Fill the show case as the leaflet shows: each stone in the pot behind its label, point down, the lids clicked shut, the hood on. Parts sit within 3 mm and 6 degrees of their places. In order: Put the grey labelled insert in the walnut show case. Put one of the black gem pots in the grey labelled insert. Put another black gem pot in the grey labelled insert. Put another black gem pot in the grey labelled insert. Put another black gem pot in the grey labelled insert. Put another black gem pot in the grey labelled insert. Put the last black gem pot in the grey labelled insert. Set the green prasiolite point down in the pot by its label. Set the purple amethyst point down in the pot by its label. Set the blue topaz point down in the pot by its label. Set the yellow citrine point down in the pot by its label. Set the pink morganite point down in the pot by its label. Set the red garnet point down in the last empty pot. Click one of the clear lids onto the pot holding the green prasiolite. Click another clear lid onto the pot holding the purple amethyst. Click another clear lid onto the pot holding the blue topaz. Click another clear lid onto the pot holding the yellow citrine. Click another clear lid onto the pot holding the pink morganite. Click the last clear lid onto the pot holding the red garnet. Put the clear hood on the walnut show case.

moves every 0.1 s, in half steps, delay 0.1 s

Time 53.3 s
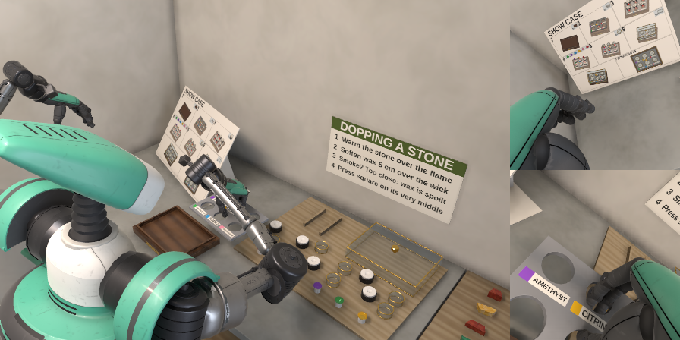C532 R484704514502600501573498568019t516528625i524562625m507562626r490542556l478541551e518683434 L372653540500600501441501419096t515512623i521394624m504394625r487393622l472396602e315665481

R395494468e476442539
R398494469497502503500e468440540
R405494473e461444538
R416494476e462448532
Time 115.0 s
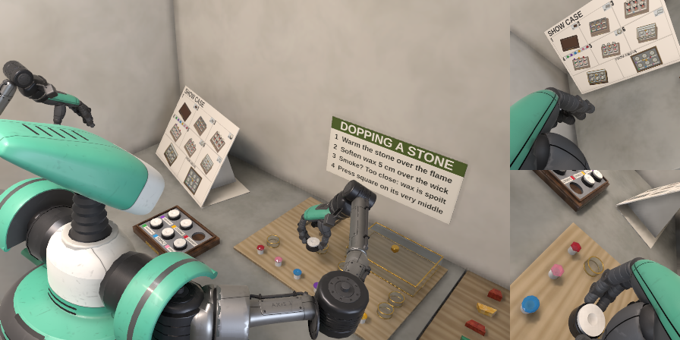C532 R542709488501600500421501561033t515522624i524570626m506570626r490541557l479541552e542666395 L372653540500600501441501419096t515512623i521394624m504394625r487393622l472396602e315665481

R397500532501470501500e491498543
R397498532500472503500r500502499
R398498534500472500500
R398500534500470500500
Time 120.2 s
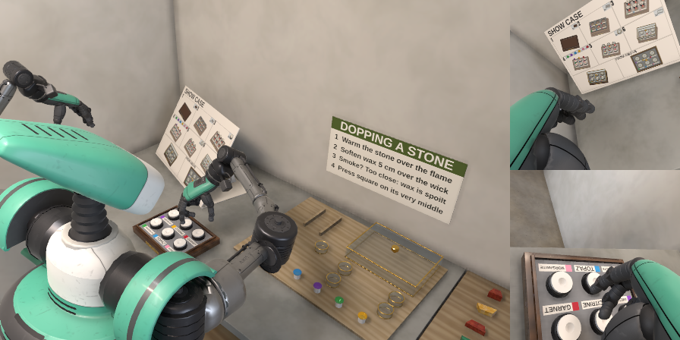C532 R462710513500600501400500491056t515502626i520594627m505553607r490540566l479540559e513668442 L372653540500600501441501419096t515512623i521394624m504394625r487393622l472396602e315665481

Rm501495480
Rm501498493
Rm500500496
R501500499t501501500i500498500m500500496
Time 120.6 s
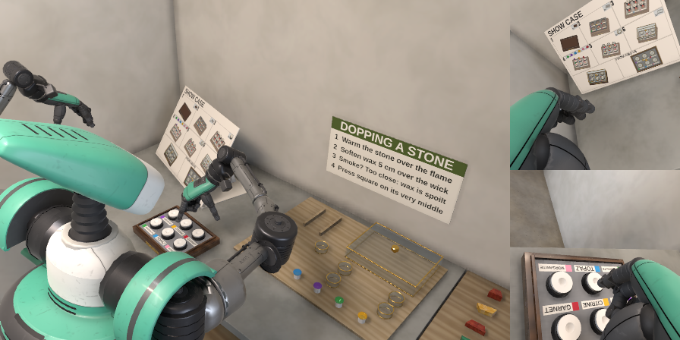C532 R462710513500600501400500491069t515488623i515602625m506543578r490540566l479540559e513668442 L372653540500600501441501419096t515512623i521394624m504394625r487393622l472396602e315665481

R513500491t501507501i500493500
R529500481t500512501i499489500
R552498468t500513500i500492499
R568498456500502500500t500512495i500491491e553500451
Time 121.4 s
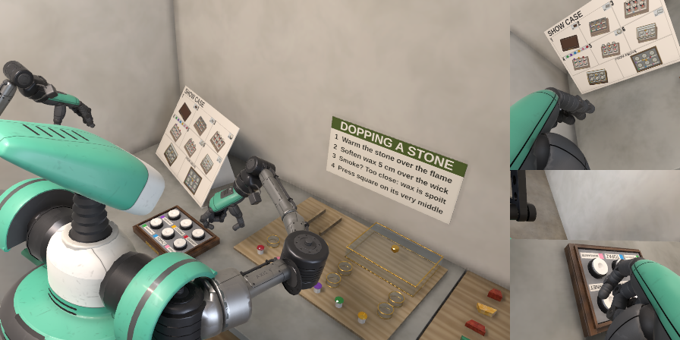C532 R484710500500600501400500496031t516514611i516577609m506543575r490540566l479540559e528669427 L373653540500600501441501419096t515512623i521394624m504394625r487393622l472396602e315665481

R590500442499514501500i501496500e542500421
R592500443497514500500t500505500i500497500
R592498443499514499500t500502499i500498499m500500499r500501499
R590500445500514500500t501500500i500499500m500501500
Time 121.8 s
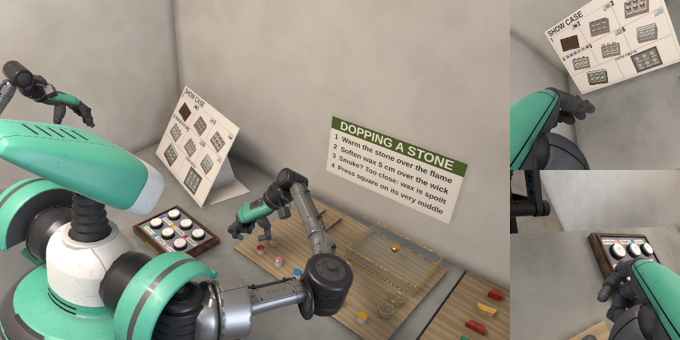C532 R504710487500600501400500507023t516520607i517572608m506543574r490540566l479540559e538669410 L372653540500600501441501419096t515512623i521394624m504394625r487393622l472396602e315665481

R590500445499514501500t500498500i500499500m500501500
R592500443499514501500t500502499i501496499m500500499l500500499e514490433
R592500443500516500500t499500500i500499500m500499500r500500501l500499500
R592500443500516500500
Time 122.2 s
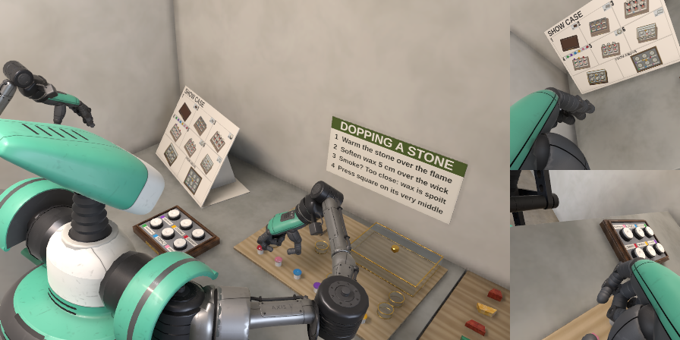C532 R523710475499600501402499518021t516521606i517570607m506544574r490541565l479540559e542668394 L372653540500600501441501419096t515512623i521394624m504394625r487393622l472396602e315665481

R590500445499514501500t500501501i499502501m500500501
R590502445497514500500i500501500
R590508445499514499500t501502500
R589516446500514500500e499494463
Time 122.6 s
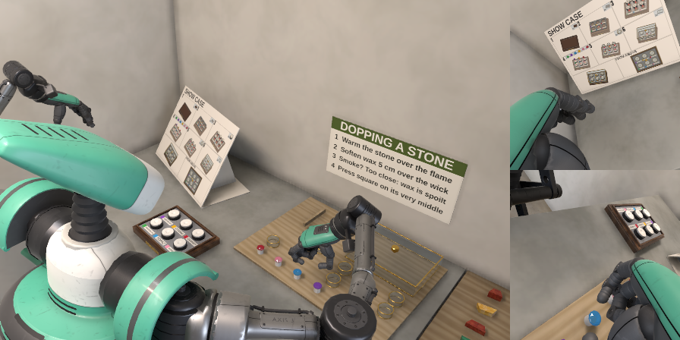C532 R543711463499600501404499529021t516522607i517571608m506544575r490541566l478539559e543668382 L372653540500600501441501419096t515512623i521394624m504394625r487393622l472396602e315665481

R577528451500510500500
R563538462499508499500
R538540476
R516536491
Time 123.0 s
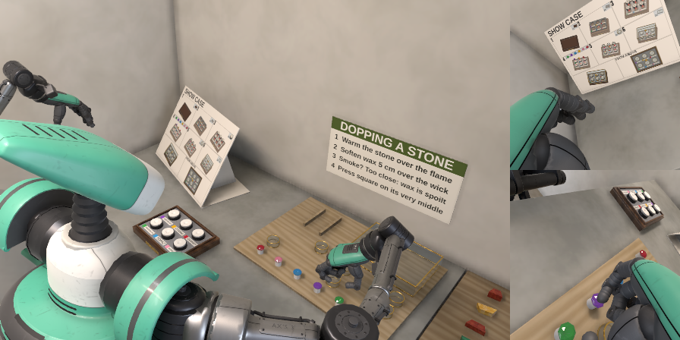C532 R558717453499600501407498536020t517522607i517571607m506544575r490541566l478539559e543668376 L373653540500600501441501419096t515512623i521394624m504394625r487393622l472396602e315665481

R503524497500500500500
hold
R500500500
hold
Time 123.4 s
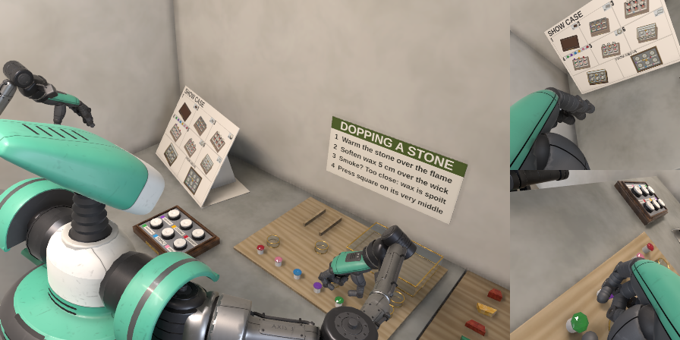C532 R559722452499600501407498536020t517522607i517571607m506544575r490541566l478539559e542669376 L372653540500600501441501419096t515512623i521394624m504394625r487393622l472396602e315665481

R500500500
R500512500
R499526499t500501500i500499500
R499532499t500505500i500495500
R500532497
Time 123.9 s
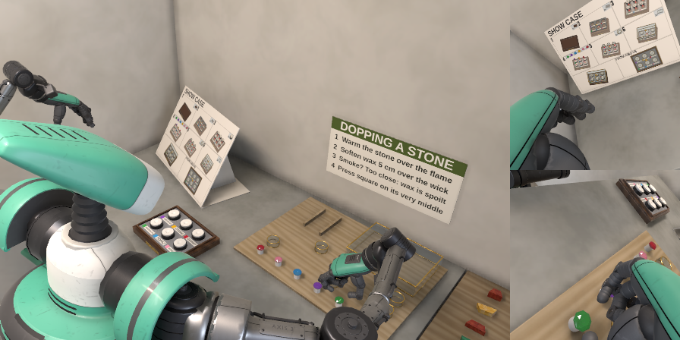C532 R559724452499600501407498536020t517522606i517571607m506544575r490541566l478539559e542670376 L372653540500600501441501419096t515512623i521394624m504394625r487393622l472396602e315665481

R500520500i501495500
R500508500t501502500i501495500
Ri501495500
Rt500502500i500495500
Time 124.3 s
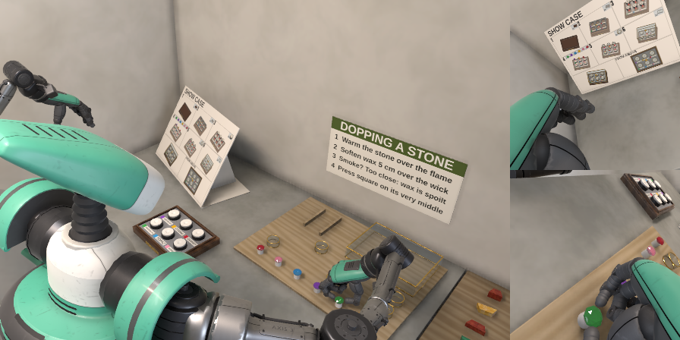C532 R559729452499600501407498536012t517527607i518565608m506544575r490541566l478539559e542672377 L373653540500600501441501419096t515512623i521394624m504394625r487393622l472396602e315665481

Rt500503500i499500500
Rt500504500i500501500
hold
Rt500501499i500496499m500500499r500500499
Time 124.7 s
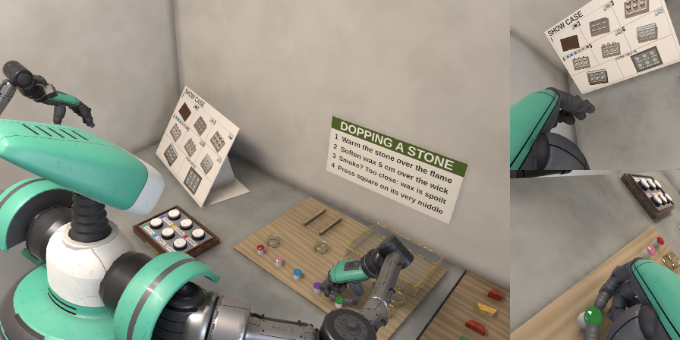C532 R559729452499600501407499536009t517530607i518563608m506544575r490541566l478539559e542672377 L372653540500600501441501419096t515512623i521394624m504394625r487393622l472396602e315665481

Rt501501498i501494498m500500497r500500497l501501498
Rt500501498
Rt500503498m500500497r500500497l501501497
Rm500500497r500500497
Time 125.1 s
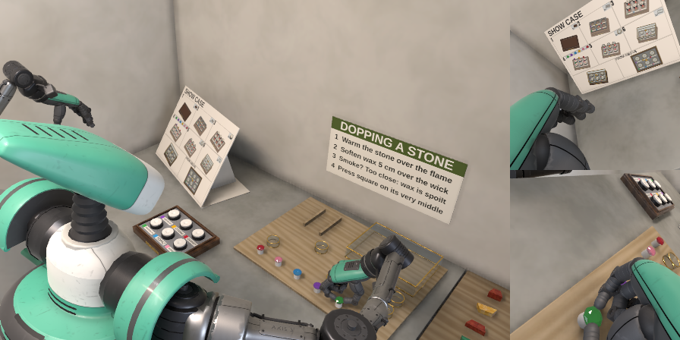C532 R559729452499600501407499536008t518530606i518563608m506544572r490541564l479539558e542672377 L372653540500600501441501419096t515512623i521394624m504394625r487393622l472396602e315665481

R500498500m500500497l500500498
R500484500m500500497r499500497l500500498
R500464500
R491446502i501494498m500500497r500500497l500501498
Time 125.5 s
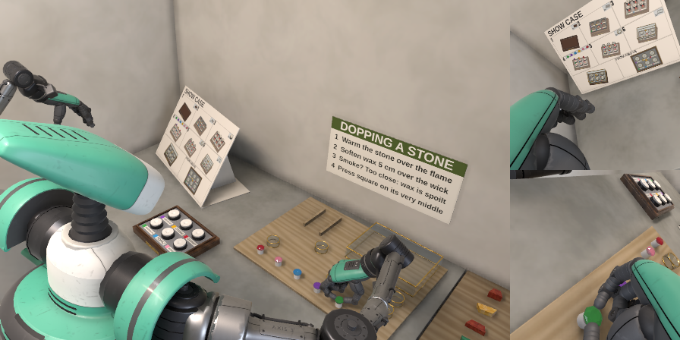C532 R559728452499600501407499536008t518531606i518563608m506544568r490541561l479540555e542671377 L373653540500600501441501419096t515512623i521394624m504394625r487393622l472396602e315665481

R483436508499502499500e503476494
R461440522
R435452538t499503499m500501498r500501499l500501499
R416468547
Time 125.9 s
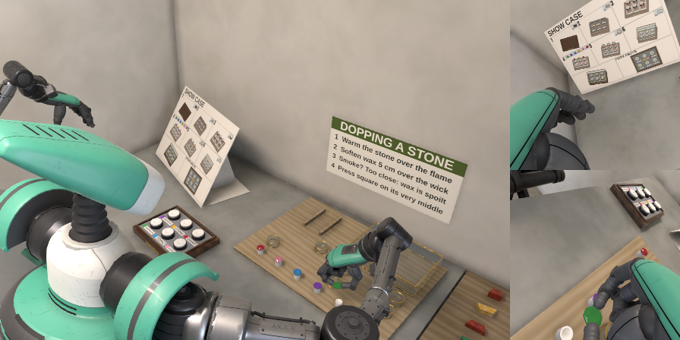C532 R555715454500600501407500537008t518531606i518563609m506544566r490540558l479541553e543667375 L373653540500600501441501419096t515512623i521394624m504394625r487393622l472396602e315665481

R409480551
R407490552501502501500e502500526
R406496554e500502527
R404498552e500502535
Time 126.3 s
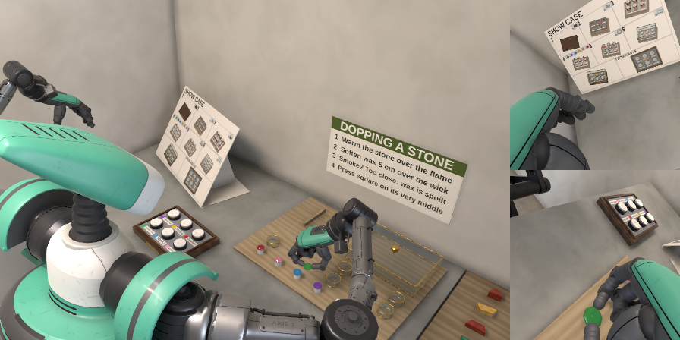C532 R536711465500600500407500538008t518530607i518562609m506545564r490541558l478542552e543667379 L372653540500600501441501419096t515512623i521394624m504394625r487393622l472396602e315665481

R404500552e499502544
R406500554
R404500552501502501500
R404500552
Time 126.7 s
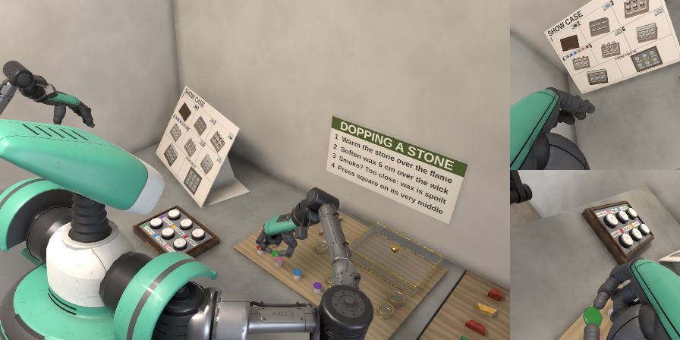C532 R516711477500600500407499538008t518530607i518562609m506545564r490541558l478542552e543668389 L372653540500600501441501419096t515512623i521394624m504394625r487393622l472396602e315665481

R404500552500502500500
R404500552e484498566
R406498554e481494566
R407498552503502500500e476496571
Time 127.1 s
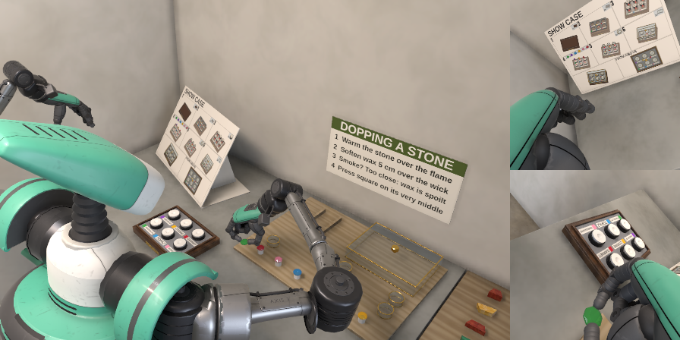C532 R495711489499600500408500539008t518530607i518562609m506545564r490541558l478542552e540669403 L373653540500600501441501419096t515512623i521394624m504394625r487393622l472396602e315665481

R407500552e471500569
R407500552e464498573
R406500554e458498573
R406500554501502501500e453496573
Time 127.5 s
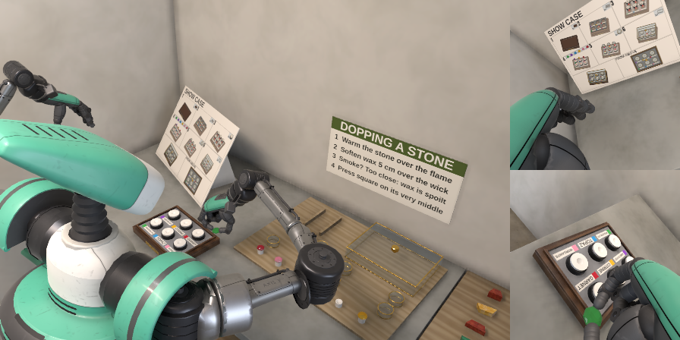C532 R475711500500600500408499540008t518530607i518562609m506545564r490541558l478542552e534668418 L373653540500600501441501419096t515512623i521394624m504394625r487393622l472396602e315665481

R406500554
R406500554
R406500554501502499500
R407504552e429494559
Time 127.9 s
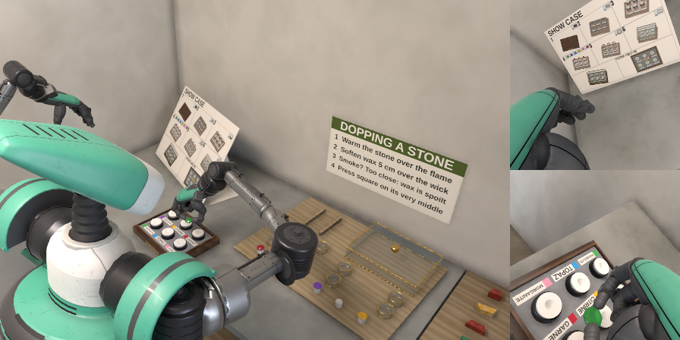C532 R454711512499600500409499540008t518530607i518562609m506545564r490541558l478542552e522668434 L372653540500600501441501419096t515512623i521394624m504394625r487393622l472396602e315665481

R407510552503502500500t500502499i500494496r499501499e424496556
R416520547e424504548
R430530539e430510539
R456534526
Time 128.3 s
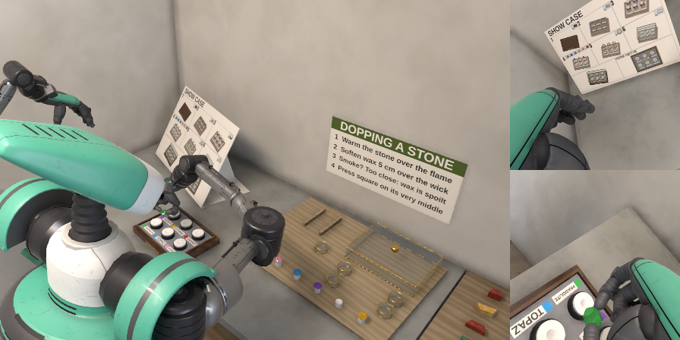C532 R434714523499600500409499541008t518530607i518562608m506545564r490542557l478542552e505667447 L372653540500600501441501419096t515512623i521394624m504394625r487393622l472396602e315665481

R481536515
R497522506
R501508501
hold
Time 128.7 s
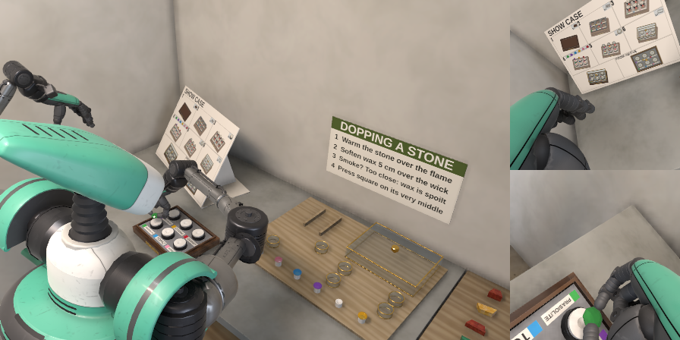C532 R428720527499600501409499541008t518530607i518562608m506545564r490542557l478542552e498670450 L372653540500600501441501419096t515512623i521394624m504394625r487393622l472396602e315665481

hold
R500510500
R500518500
R500520500
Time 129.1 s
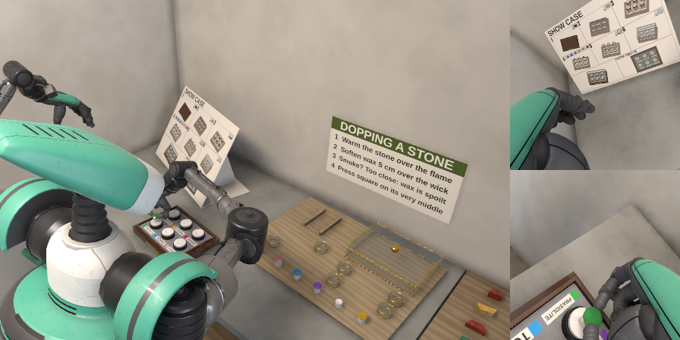C532 R428721527499600501409499542008t518530607i518562608m506545564r490542557l478542552e498671450 L372653540500600501441501419096t515512623i521394624m504394625r487393622l472396602e315665481

R500518500
hold
hold
R501500499
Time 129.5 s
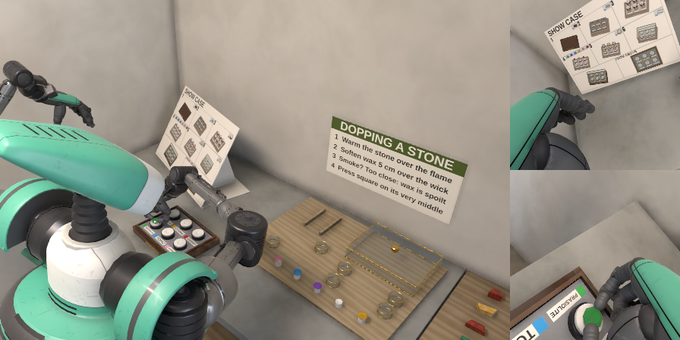C532 R428725527499600501409499542008t518530607i518562608m506545564r490542557l478542552e498673450 L372653540500600501441501419096t515512623i521394624m504394625r487393622l472396602e315665481

hold
hold
hold
Rt500502499i501498499
Rt501500500i500499500
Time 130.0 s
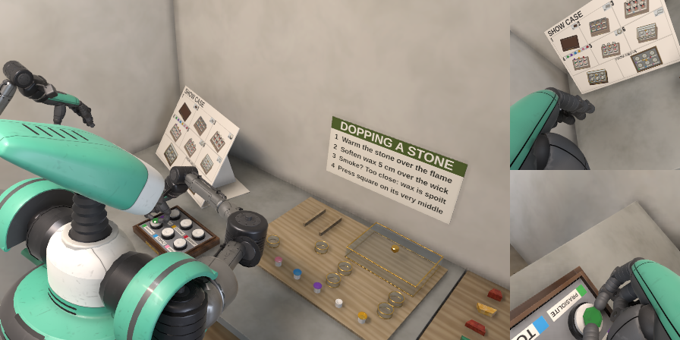C532 R428725527499600501409499542008t518530607i518562608m506545564r490542557l478542552e498673450 L372653540500600501441501419096t515512623i521394624m504394625r487393622l472396602e315665481

Rt500499500i500501500
Rt500498500i500502500
Rt500497500i500503500
Rt499496500i499503500
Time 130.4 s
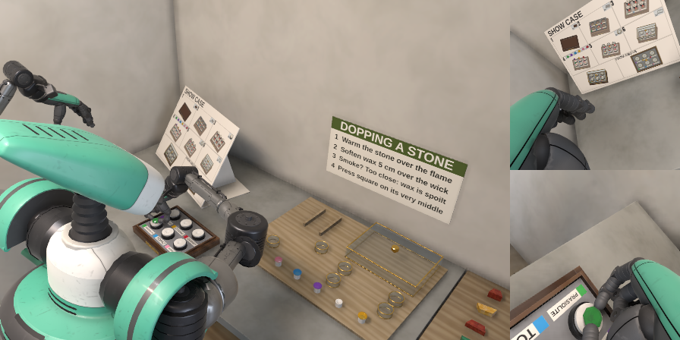C532 R428725527499600501409499542010t518529607i518563608m506545564r490542557l478542552e498673450 L372653540500600501441501419096t515512623i521394624m504394625r487393622l472396602e315665481

R500500500t499495500i499506500m500499504r500498502l500499502
Rm500500506r500499504l501497503
Rm500500506l501498504
Ri500502500m500500506r500500502l500500502
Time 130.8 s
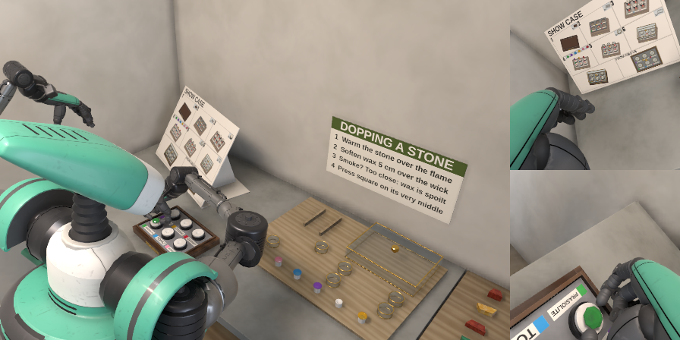C532 R428725527499600501409499542018t517524607i517569608m506544568r490541559l478540554e498673450 L372653540500600501441501419096t515512623i521394624m504394625r487393622l472396602e315665481

Rr500500502l500500502
Rt499500499r500500502
Rm500500501r500500502l500500502
Rr500500502l501500502
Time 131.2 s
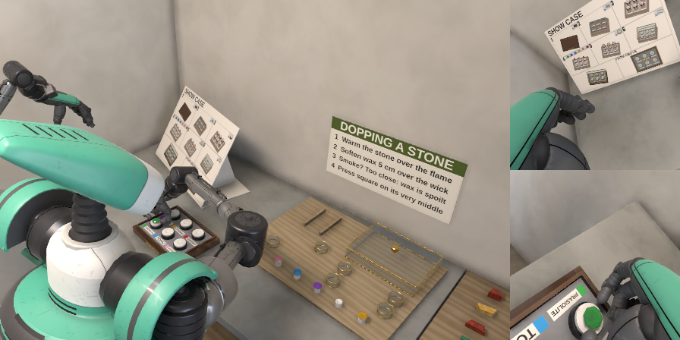C532 R428725527499600501409499542019t517523606i517571608m506544574r490541563l478539558e498673450 L372653540500600501441501419096t515512623i521394624m504394625r487393622l472396602e315665481

Rr500500502
Rr500500502l501500501
Rl500500501
R500490500t500499501i500501500
R500472500
R506456497t500499500
R513448494
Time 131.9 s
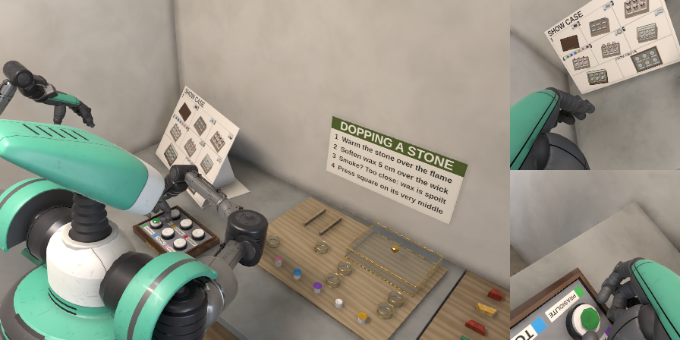C532 R428722527499600501409499542020t517522607i517571608m506544574r490541565l478539559e498672450 L372653540500600501441501419096t515512623i521394624m504394625r487393622l472396602e315665481

R533452483e536474486
R558462469e559480470
R578474458e573490458
R590484453e576498450
